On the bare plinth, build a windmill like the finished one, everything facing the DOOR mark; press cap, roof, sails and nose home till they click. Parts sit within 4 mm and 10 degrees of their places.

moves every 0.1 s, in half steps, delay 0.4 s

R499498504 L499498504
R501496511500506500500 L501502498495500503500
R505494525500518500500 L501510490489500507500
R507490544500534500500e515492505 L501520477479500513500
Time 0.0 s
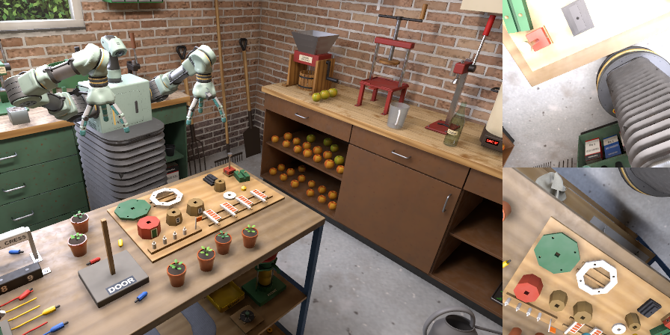C528 R377627547500600500567500575142t500418647i571541647m429541647e313597545 L460632596500600500433500426142t500582647i571459647m429459647e448588664

R512486564500548500500e523490507 L502530465471500520500
R512482577500560500500e524484510 L501534456463500526500
R511480581500566500500e528484511 L500534452457500531500
R508482576500566500500e528484511 L498530453455498532500
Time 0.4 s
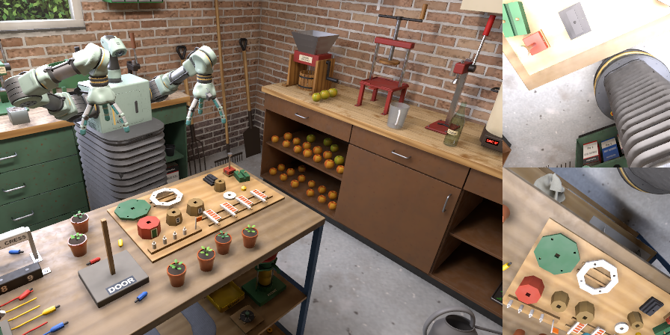C528 R378627549500600500573500568142t500418647i571541647m429541647e314597545 L459634594497600495433494426142t500582647i571459647m429459647e450591665

R507484567500558500500e526484512 L496524457454496534500
R504486554500546500500e522486511 L494518465455496537500
R503488539500534500500 L493512469455496538500
R501492525500522500500 L491508474455496538500
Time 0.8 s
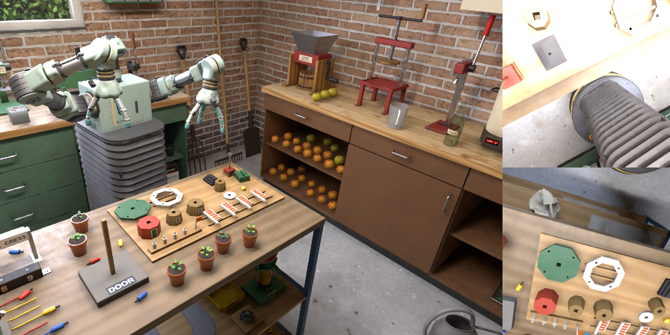C528 R380624562500600500593500538142t500418647i571541647m429541647e318594547 L459640585480594473437467430142t500582647i571459647m429459647e459602668

L491504481455496538500
L489500488455498537500
R499498504 L487494496455498537500
L484490504455500537500
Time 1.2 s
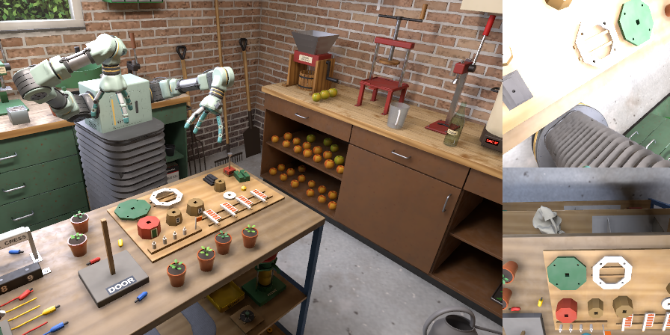C528 R381622569500600500599500515142t500418647i571541647m429541647e320592548 L458643578462578450449437441142t500582647i571459647m429459647e468617674

L484488510455500537500
L481486519453500536500
L479484527453500536500
L474482536453502536500
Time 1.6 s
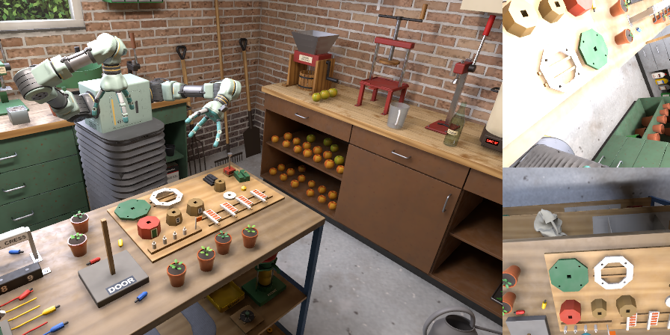C528 R381622570500600500599500514142t500418647i571541647m429541647e321592548 L455642575449553432466415460142t500582647i571459647m429459647e473633681

L472480544454502534500
L467480553452502533500
L463478560452502533500
L458478569452504533500
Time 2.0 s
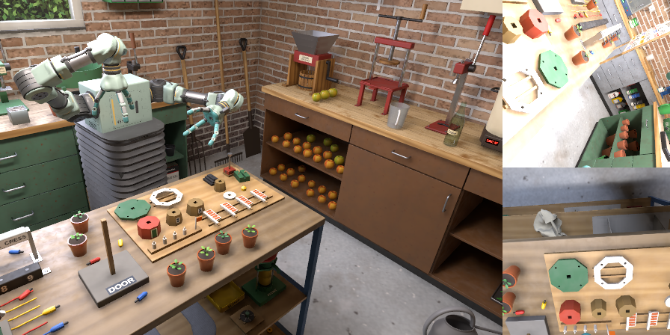C528 R381622570500600500599500514142t500418647i571541647m429541647e321592548 L452638579441521422485402485142t500582647i571459647m429459647e475651689

L455478578452504533500
L450478587452504533500
L448478595452504535500
L446478603453504536500
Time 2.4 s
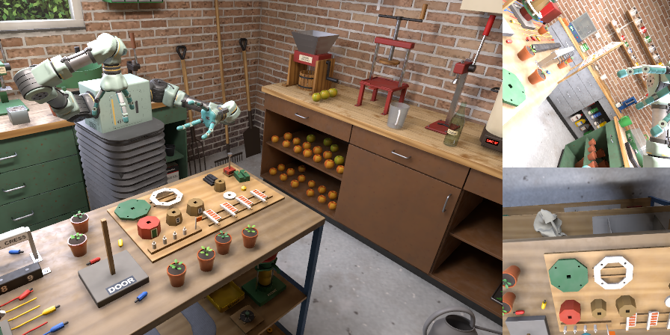C528 R381622570500600500599500514142t500418647i571541647m429541647e321592548 L446634588439488422505401512142t500582647i571459647m429459647e471670698

L443478610453502536500
L441478616455502537500
L440478620457500537500
L445480613460500534500
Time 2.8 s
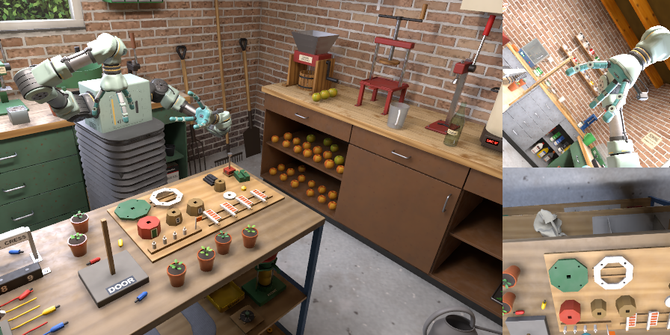C528 R381622570500600500599500514142t500418647i571541647m429541647e321592548 L440630602442459429522409535142t500582647i571459647m429459647e464687703

L452482602466500529500
L462486583474500523500
L471488560482502518500
L482492538488502511500
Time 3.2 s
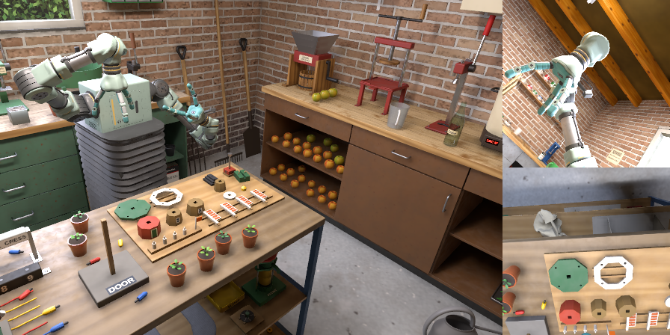C528 R381622570500600500599500514142t500418647i571541647m429541647e321592548 L430626624456429445542429557142t500582647i571459647m429459647e442712710

hold
hold
hold
hold
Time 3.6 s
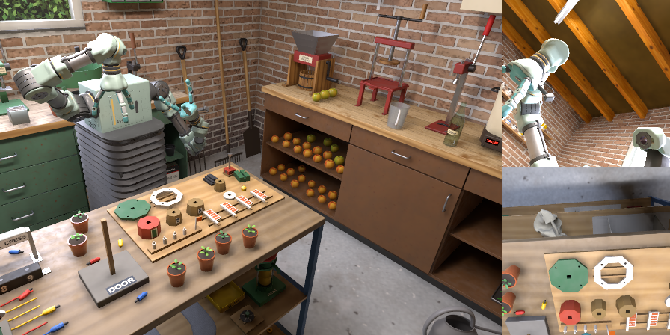C528 R381622570500600500599500514142t500418647i571541647m429541647e321592548 L425624636465419453549441565142t500582647i571459647m429459647e431720711

hold
hold
R497496503 L497496503
R497494503 L495494503
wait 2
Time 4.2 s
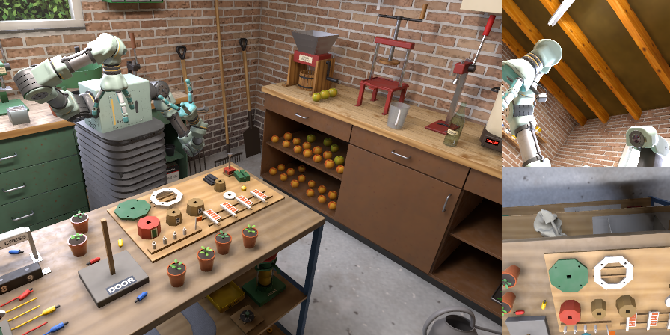C528 R381622570500600500599500514142t500418647i571541647m429541647e321592548 L425624637466418455550443566142t500582647i571459647m429459647e428721711

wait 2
R499490504e502494499 L499490502e503490503
R499478504e502482499 L499478502e503478503
R499462504e502464499 L499462502e503462503
R498448501e502452501 L497448503e502452499
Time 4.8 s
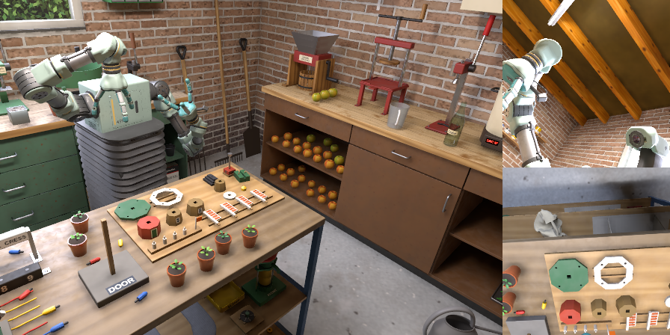C528 R381622570500600500599500514142t500418647i571541647m429541647e321592548 L424623637466418455550443566142t500582647i571459647m429459647e428721711

R498436501e501442504 L497436503e507444496
R498434501e503440505 L497434503e509442497
R499440502e503444503 L499440502e505444497
R499444502e504448501 L499444502e501446498
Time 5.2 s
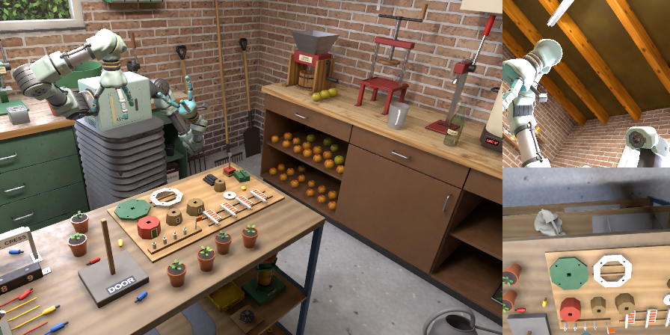C528 R381617570500600500599500514142t500418647i571541647m429541647e321586548 L424618637466417455550444566142t500582647i571459647m429459647e429716711

R499446502e502450499 L499446502e499448498
R498446501e502450499 L498446501e499448498
R497446503e502450499 L498446501e501448498
R497448503e502450499 L498446501e501448498
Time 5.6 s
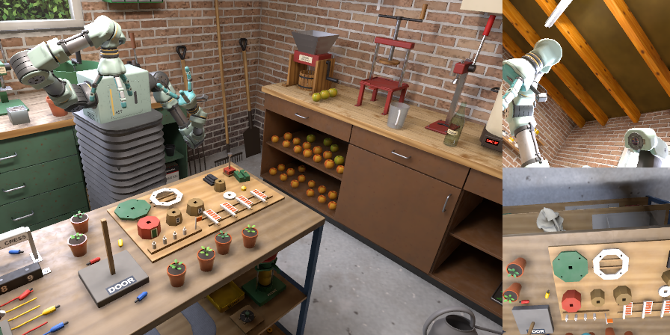C528 R381606570500600500599500514142t500418647i571541647m429541647e321576549 L424608637466418455550443565142t500582647i571459647m429459647e430706711

R498446501e502448501 L499446502e501448498
R499446502e502448501 L499446502e501448498
R499444502e502448501 L499446502e501448498
R499448502e504450499 L497446503e498448499
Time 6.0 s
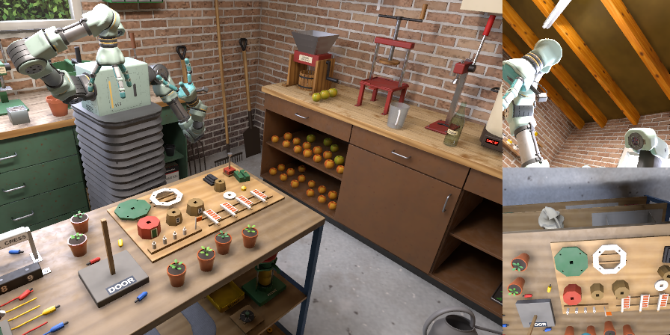C528 R381597570500600500599500514142t500418647i571541647m429541647e321568549 L424599637466418455550443566142t500582647i571459647m429459647e430697711

R498452501e503454497 L497452503e496450501
R498462501e504462493 L497462503e489456503
R497476503e504476493 L499476502e491470501
hold
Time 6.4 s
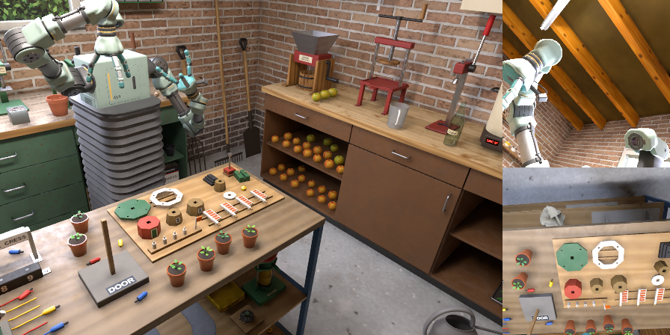C528 R381589570500600500599500514142t500418647i571541647m429541647e320561549 L424591637466418455550443566142t500582647i571459647m429459647e430691711

hold
R499496502
hold
hold
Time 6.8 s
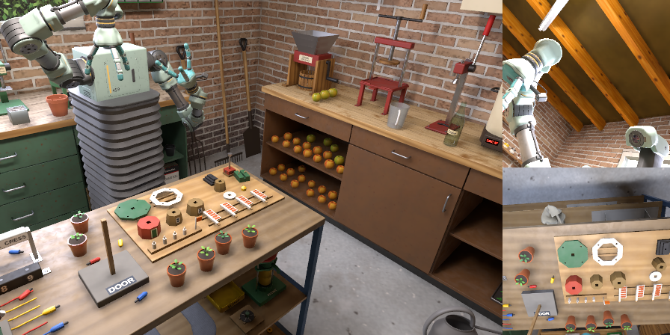C528 R381584570500600500599500514142t500418647i571541647m429541647e321554548 L424585637466418455550443566142t500582647i571459647m429459647e429683711

hold
B501503499
B502509497
B504517494
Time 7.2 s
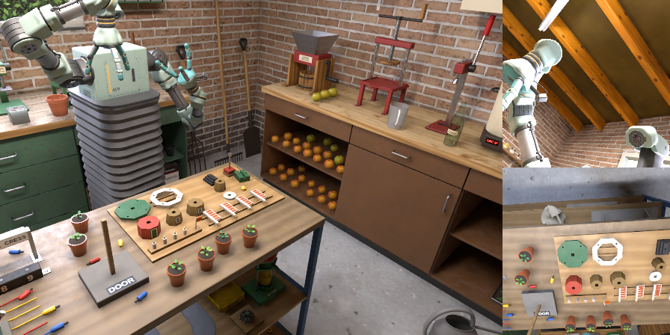C528 R381584570500600500599500514142t500418647i571541647m429541647e321553548 L424585637466418455550443566142t500582647i571459647m429459647e429683711

B506525491
B508533488
B509540486
B511547483
B513553481
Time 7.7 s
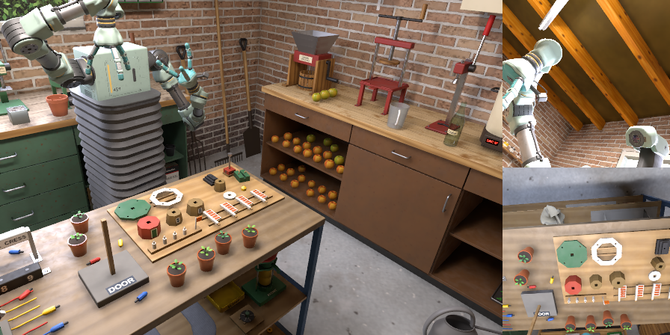C528 R382584572500600500599500513142t500418647i571541647m429541647e324553552 L427585638465418455551443565142t500582647i571459647m429459647e435683714

B515558479
B516562477
L501498502 B517566475
B517570475
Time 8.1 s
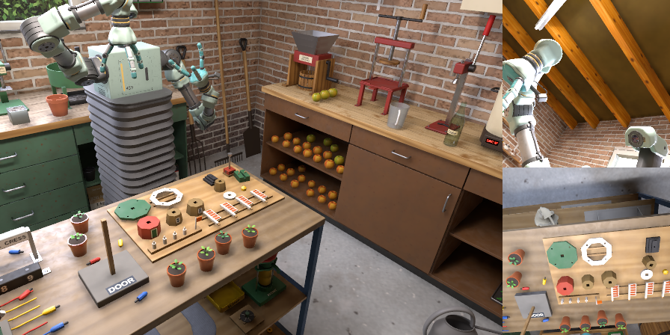C528 R392584579500600500600500509142t500418647i571541647m429541647e332553561 L439585644464418457553443563142t500582647i571459647m429459647e447683719

B518572475
B518572474
B518572474
B518571474
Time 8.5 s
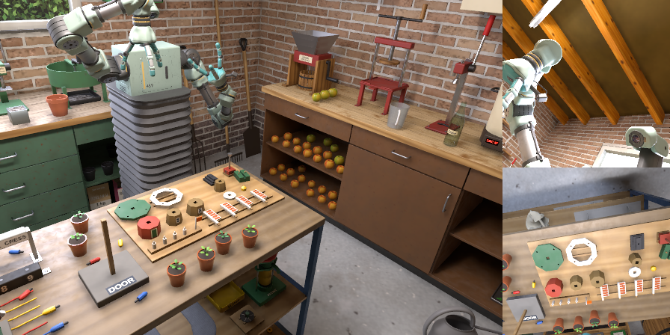C528 R410584592500600500600500502142t500418647i571541647m429541647e350553580 L461585653461418459558443559142t500582647i571459647m429459647e479683728

B518569475
B517566476
B515562478
B514557479
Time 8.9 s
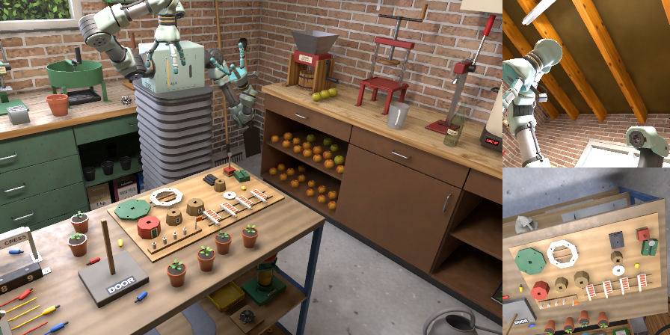C528 R430584605500600500600500494142t500418647i571541647m429541647e369553597 L486585662458417463562444554142t500582647i571459647m429459647e509683734

B513552481
B511546483
B509539486
B507531489
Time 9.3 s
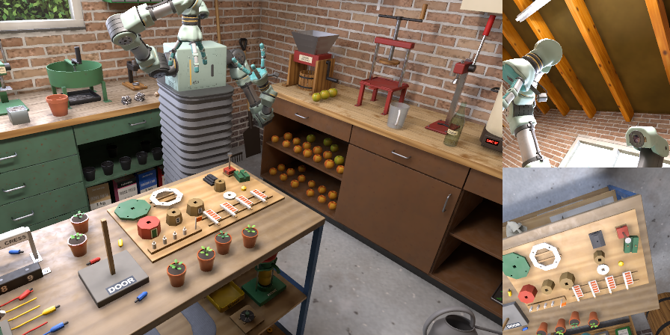C528 R449584614500600500599500487142t500418647i571541647m429541647e387553610 L509585667455417466566444550142t500582647i571459647m429459647e535683738

B506523491
B504516494
hold
B501504498
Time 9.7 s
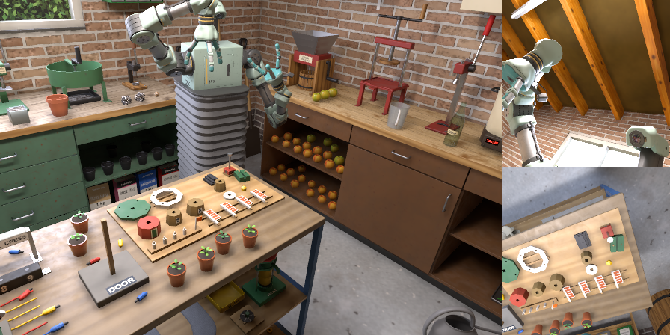C528 R462583620500600500599500483142t500418647i571541647m429541647e398553618 L524585670454417468568444547142t500582647i571459647m429459647e552683739

B502505495
B504510490
B506515486
B508520482
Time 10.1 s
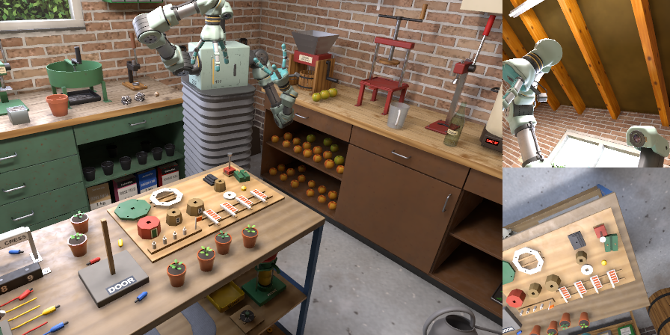C528 R466584621500600500598500481142t500418647i571541647m429541647e401553620 L528585671453417468569444546142t500582647i571459647m429459647e556683739

B510525478
B512529474
B514534469
B516538465
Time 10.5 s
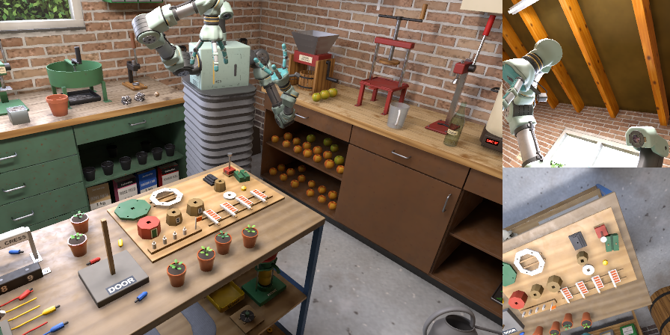C528 R466584621500600500598500478142t500418647i571541647m429541647e404553623 L530585669452418470570443544142t500582647i571459647m429459647e563683736

B517542461
B519545458
B521549455
B523553452
